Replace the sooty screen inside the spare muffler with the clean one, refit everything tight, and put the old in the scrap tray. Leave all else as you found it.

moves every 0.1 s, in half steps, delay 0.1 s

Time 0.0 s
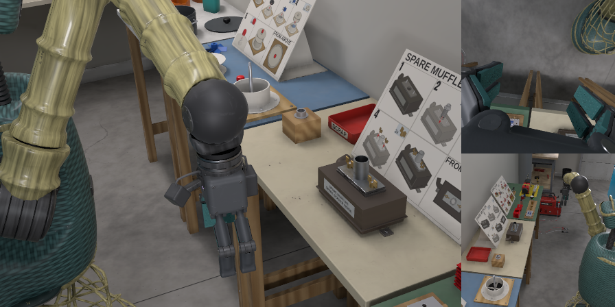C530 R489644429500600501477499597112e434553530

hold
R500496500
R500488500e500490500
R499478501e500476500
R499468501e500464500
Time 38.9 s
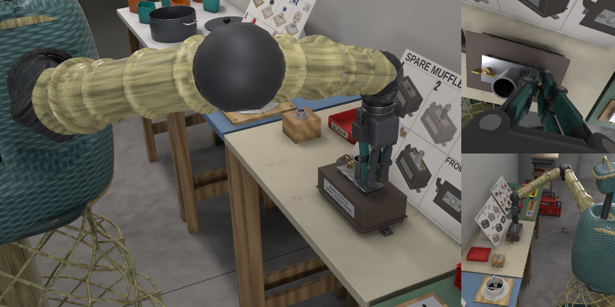C530 R564673518500600500536500407018e498571428

hold
hold
R500482500500544500500e495494497
R500466497500590500500e489484497
R500472494500608500500e489478499
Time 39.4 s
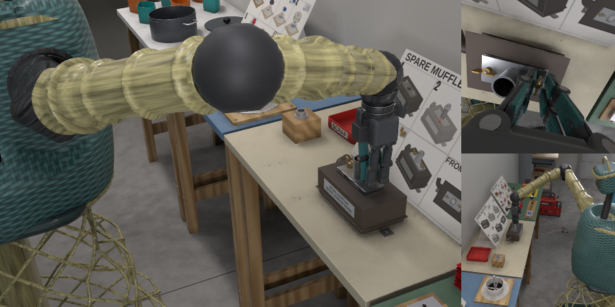C530 R564672518500600500525500403017e498571427

R496492493500606500500e491478502
R497502494500604500500e495454521
R500500497500604500500
R499496501500606500500
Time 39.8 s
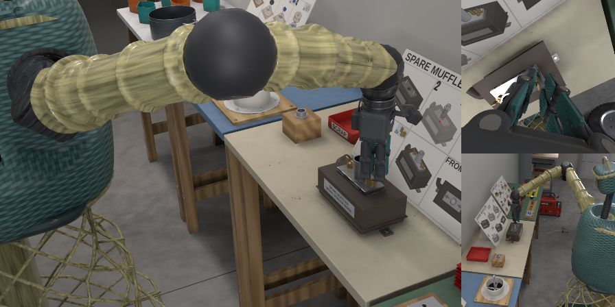C530 R564669516500600500449500414017e496564429

R499498501500608500500
R500498500500608500500
R500500500500610500500e498460531
R499498501500610500500
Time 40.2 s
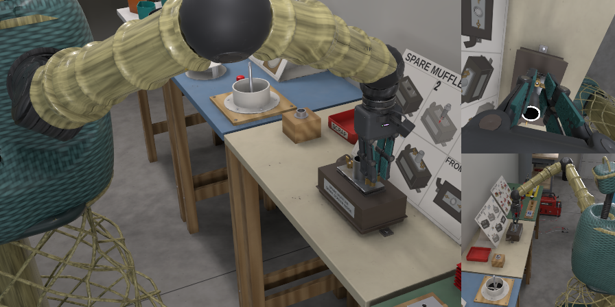C530 R564669516500600500403500476017e495555435

R496498504500608500500e496458538
R494498508500608500500
R494502508500610500500e499454549
R495506507500610500500e501454552
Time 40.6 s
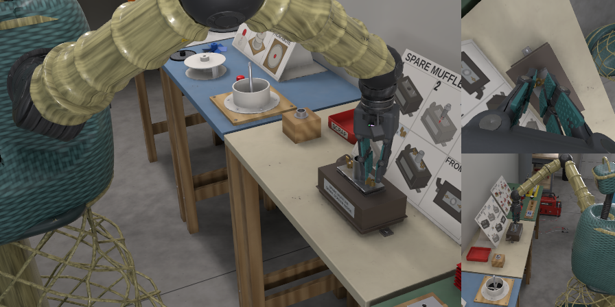C530 R563669517500600500416500554017e494545443

R496512504500588500500e504466547
R497518503500546500500
R499518501500492500483
R500510497500436500500
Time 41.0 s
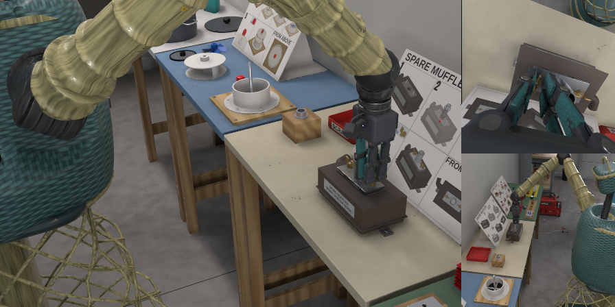C530 R563671518500600500462500593017e495538453

R502502496500400500500e503550446
R500498500500388500500
R500498500500388500500e504552451
R500498500500390500500
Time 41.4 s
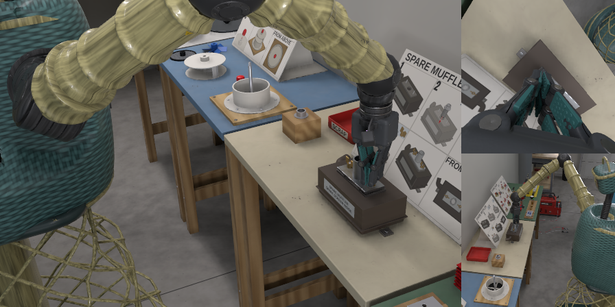C530 R563673517500600500416500554003e496546444

R501496501500390500500e504546462
R501496501500390500500
R500496503500390500500e502538472
R500494503499392499500
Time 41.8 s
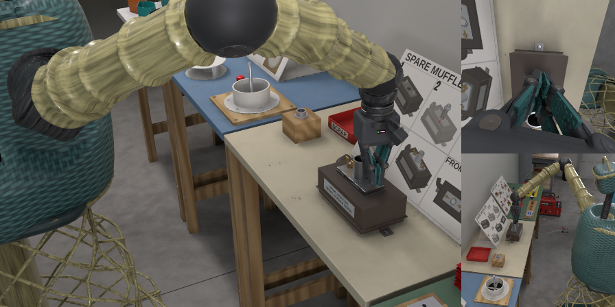C530 R564673517500600500403500475003e497556436

R500494503500394500500e501532477
R500496503500414500500
R500500500500456500500
R499500501
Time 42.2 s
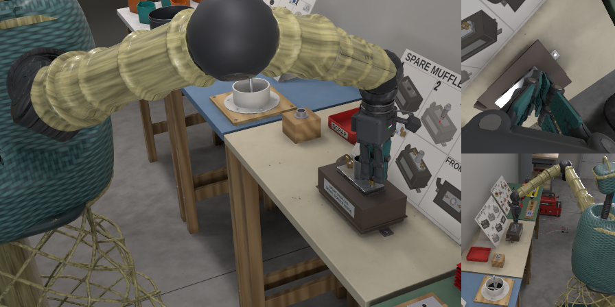C530 R564672517500600500445500416003e497562432

hold
R499500501500500500500
hold
hold
